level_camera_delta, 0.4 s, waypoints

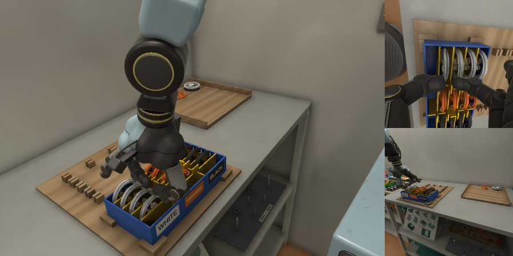R -101 374 426, -17 98 13, -80 -22 56, 9, tips 0 -17 157, 30 103 173, 0 15 160, -30 101 173. Base. Camera 1339, -3 49 87, 100 5 0

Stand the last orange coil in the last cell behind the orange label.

R509482660515467496503t500498501i500522484m500501500r500522484 B500500500
